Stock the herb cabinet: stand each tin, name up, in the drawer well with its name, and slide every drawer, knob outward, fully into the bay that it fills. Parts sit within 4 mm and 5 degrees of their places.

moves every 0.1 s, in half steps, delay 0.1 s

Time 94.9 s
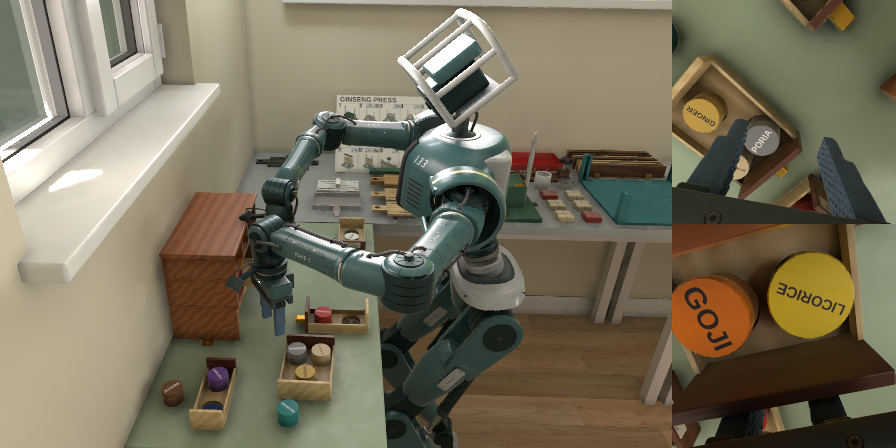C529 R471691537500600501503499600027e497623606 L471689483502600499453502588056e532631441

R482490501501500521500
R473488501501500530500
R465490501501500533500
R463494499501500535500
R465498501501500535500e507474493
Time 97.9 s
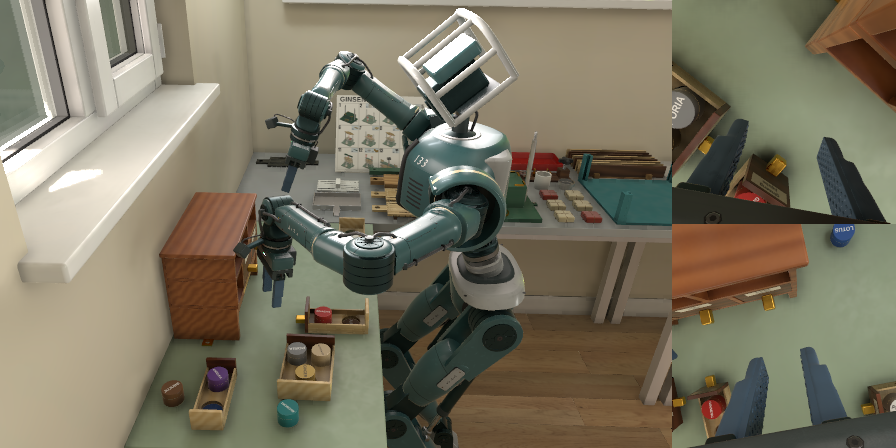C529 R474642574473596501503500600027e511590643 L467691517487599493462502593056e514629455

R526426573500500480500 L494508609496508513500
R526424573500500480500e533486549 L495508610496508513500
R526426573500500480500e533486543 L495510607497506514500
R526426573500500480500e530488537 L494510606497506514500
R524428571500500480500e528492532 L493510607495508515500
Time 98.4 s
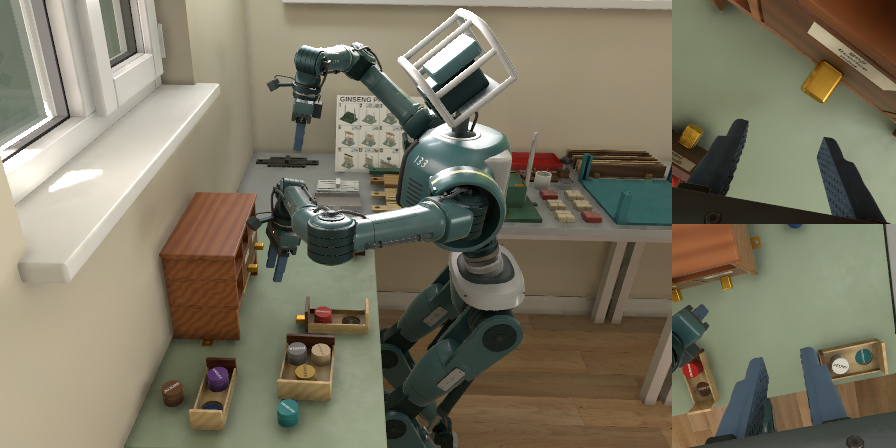C529 R480624591488599501503499600027e519587656 L465693543476596490467502594056e498629477

R523430567499500482500e531484523 L491510609495508515500
R520444556500500486500e534478515 L490510607495508515500
R515460538502500490500e531476506 L487508607497510517500
R507478519500500494500e517486500 L480508606497512517500
L473508604497514517500
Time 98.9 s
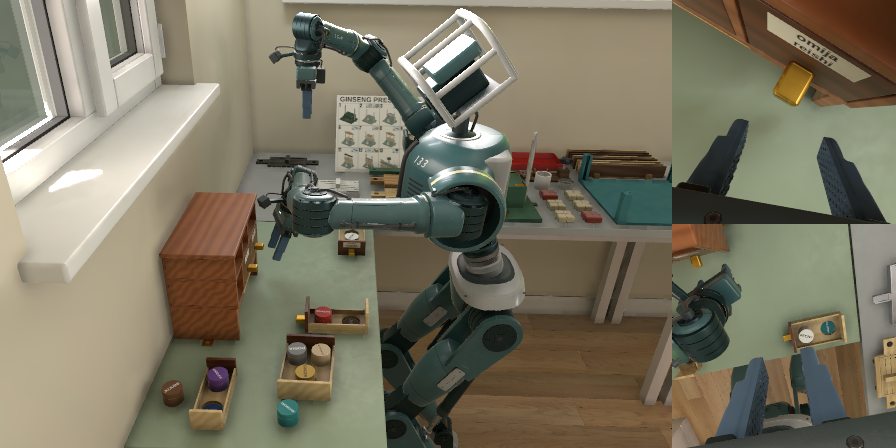C529 R485611604500600500503500600027e527583660 L460696575459591488476502597056e492630505

L464508601498516518500
R500502500 L455506597497520520500
L441502588498524521500e511508578
L428500578498528521500e513508562
L417496561501530521500e511508543
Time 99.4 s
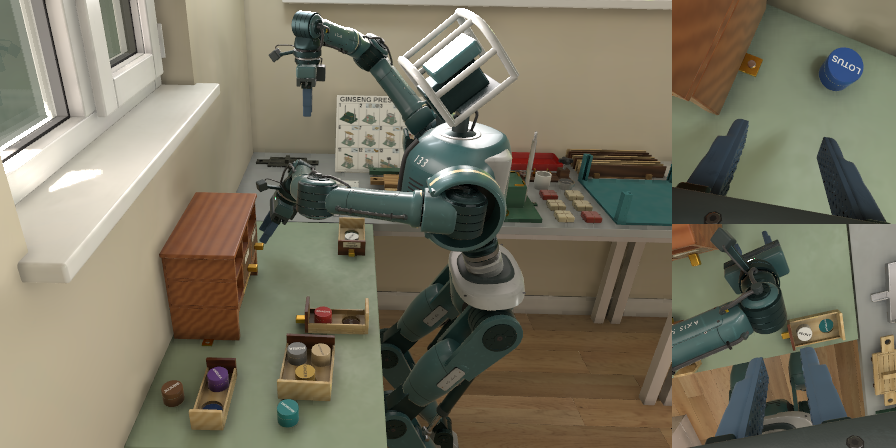C529 R485611604500600500503500600027e527582660 L448697597444583495494502600056e494633528

L410496542501532518500e505510526
L408500525503532517500
L416514514503528514500
L442532506501520510500
L469538502503512506500
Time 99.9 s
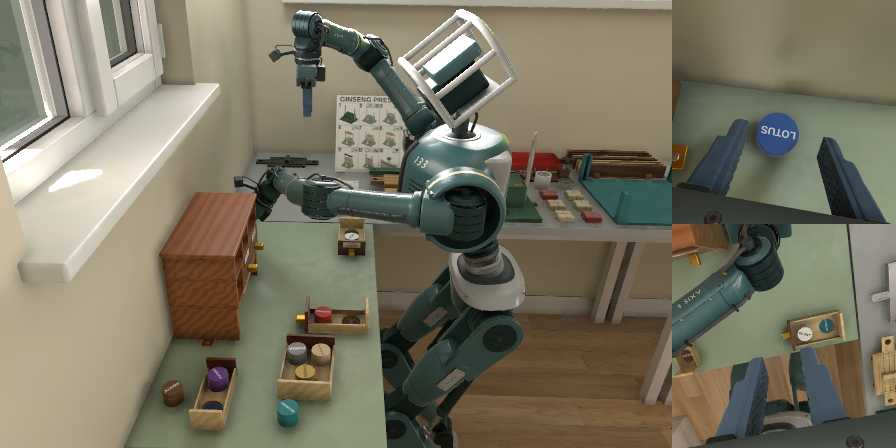C529 R484611604500600500503500600027e527583660 L427700604435575510518502598056e495639533

L486526500
hold
L499500499499500501500
hold
L499502499
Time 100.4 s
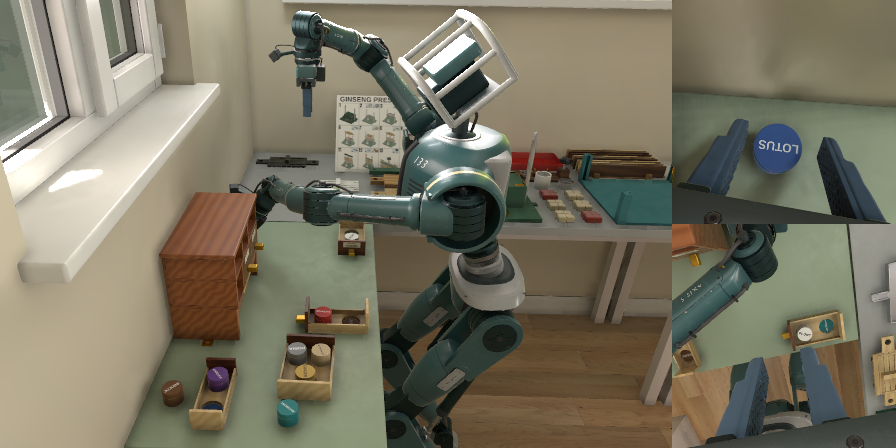C529 R484611604500600500503500600027e527583660 L426703604434574512520502598056e496642533

L499512496
L499522496
L500524497
L500520500500500500475
L500512500
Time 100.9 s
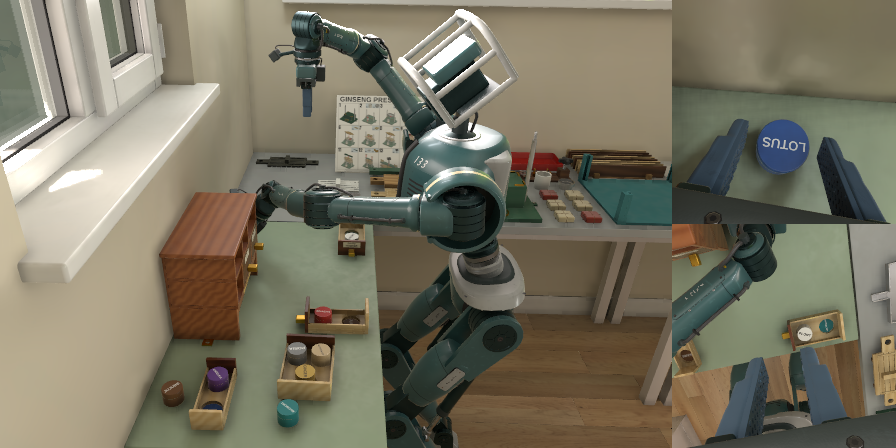C529 R484611604500600500503500600027e527583660 L426708604434574512520502598048e496644534

L500506500
hold
hold
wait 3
L500480500
L501454499e493466490
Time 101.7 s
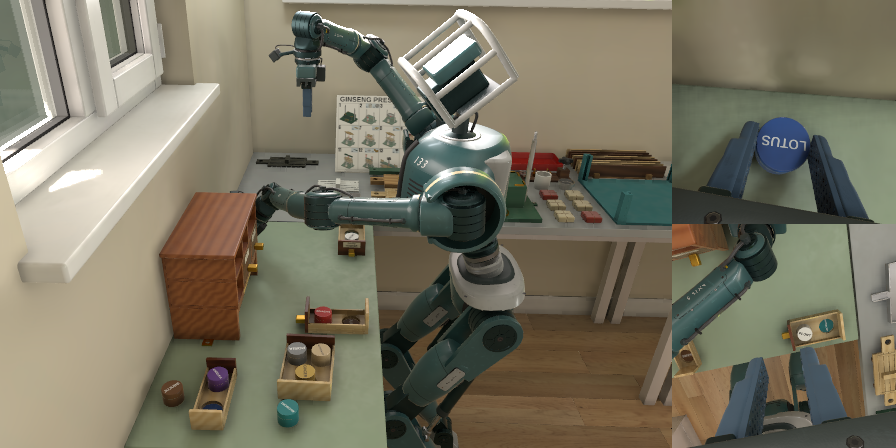C529 R484611604500600500503500600027e527583660 L426707604434574512520502598040e496644533

L510422496500498500500e489446483
L526410492499496499500e488438476
L555428483499492499500e489442463
L584460469500486500500e489456457
L597486454500482500500e492464455
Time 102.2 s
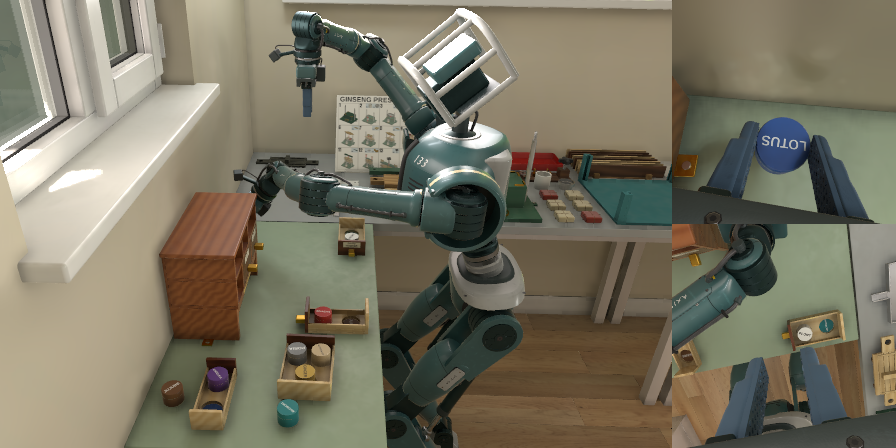C529 R484611604500600500503500600027e527582660 L437689600433574508514502599040e493630525

L597496442500480500500
L589502431499478499500
L581500422499476499500
L569500411500476500500e497486445
L558502402500478500500e500484442
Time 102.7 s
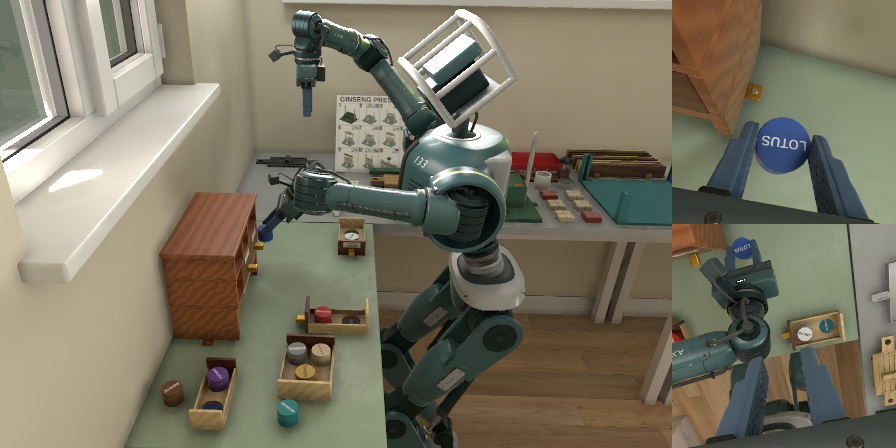C529 R484611604500600500503500600027e527583660 L458689584432574497497502600040e492625512

L546502395499478499500
L534502392499476499500
L522502387500476500500
L513502384500478500500e516492415
L505502384499480499500e523486414
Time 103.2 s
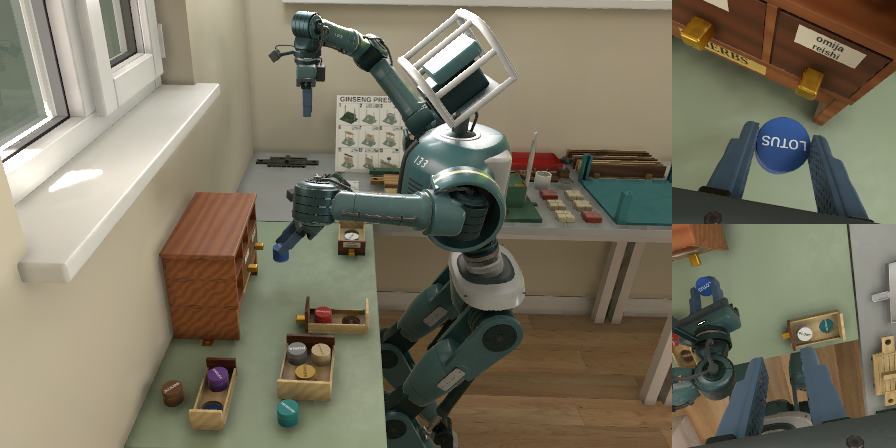C529 R484611604500600500503500600027e527583660 L468689556434574484477501597040e494623492

L499500387499480499500
L493500387499480499500
L488502387500482500500e543498406
L482502387499482501500e547496413
L478500388499482501500e552496419
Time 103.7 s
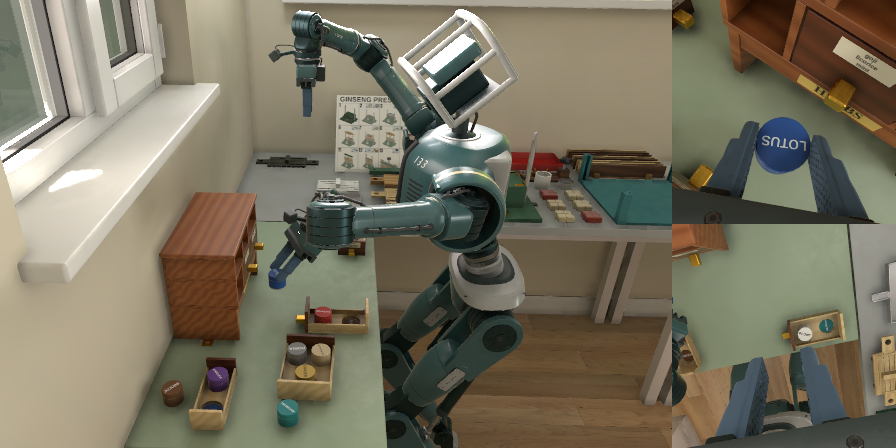C529 R484611604500600500503500600027e527583660 L466689526438574473461502592040e504622468

L476500389500482500500
L474500389500484500500
L469498391500484500500
L466498391500484500500e557504447
L466500393500484500500e550502460
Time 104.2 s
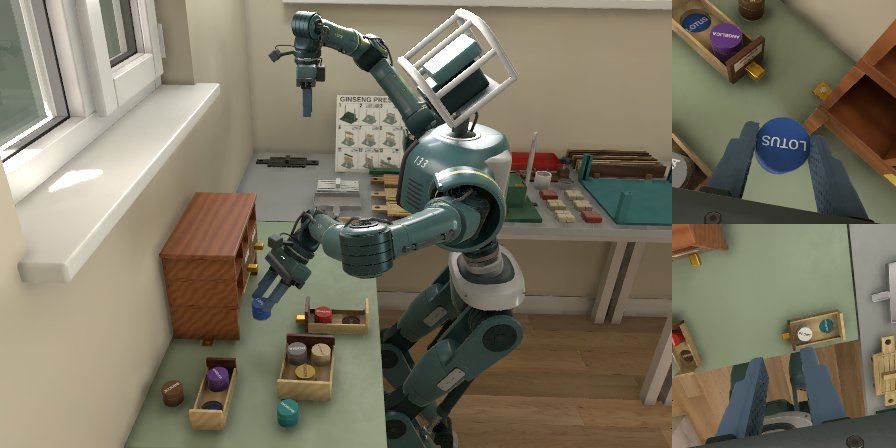C529 R484611604500600500503500600027e527583660 L460689496443574464448502585040e521623449

L465500395499484501500e546506464
L464500393500484500500e542508471
L462498392500484500500e534506478
L459498395500484500500
L459502397499484501500
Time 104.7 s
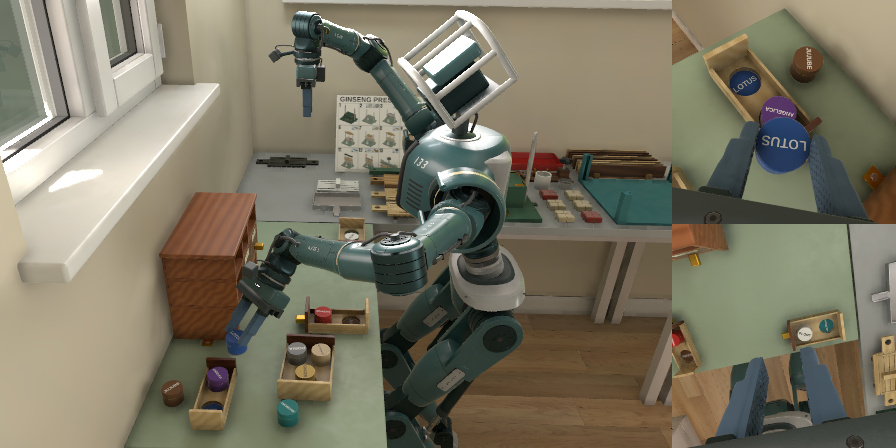C529 R484611604500600500503500600027e527583660 L451689467450574456436502576040e531625442

L465518409499486501500
L472532425500488500500
L480542453
L490544479500498500500e487506507
L497530494e487504507
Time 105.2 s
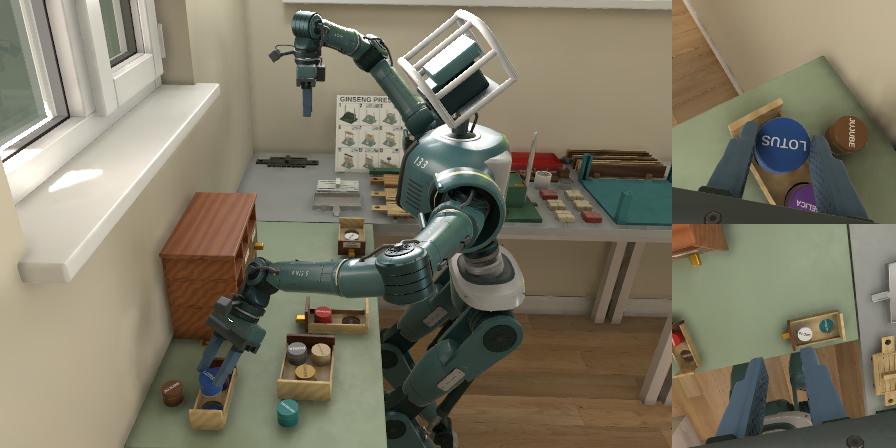C529 R484611604500600500503500600027e527583660 L443696448454574451428502570040e530628442

hold
hold
L501500501500500500500
L501502501
L500512500
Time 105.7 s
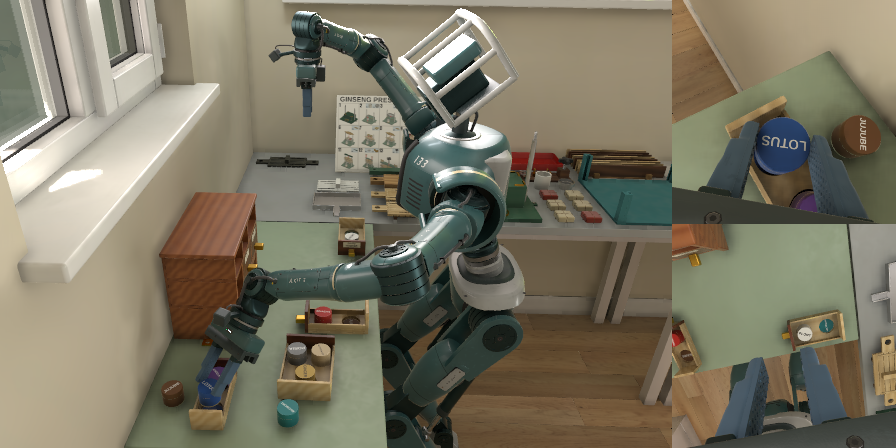C529 R484611604500600500503500600027e527583660 L443699448454574451428502570040e530629442

L500524500
L500530500
L500530503
L500524503e496516501
L500518500500500500510e501516499
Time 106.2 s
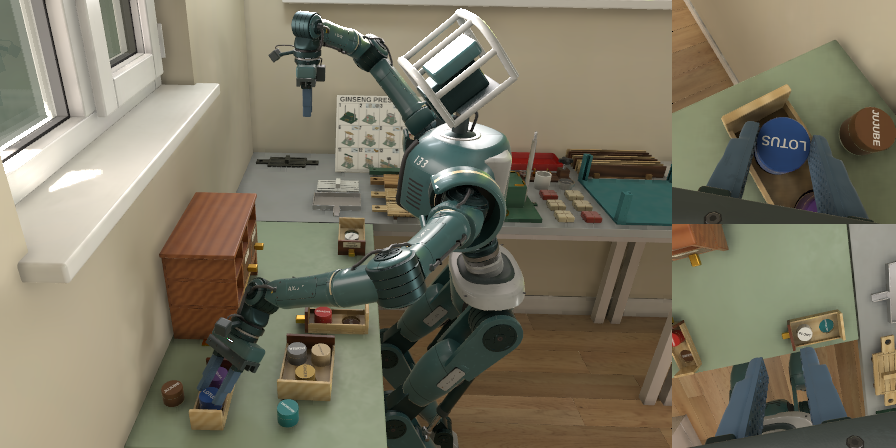C529 R484611604500600500503500600027e527583660 L443706448454574451428502570040e528632443

L501510499500500500506
L500504500
hold
hold
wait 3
L497478500500504500500
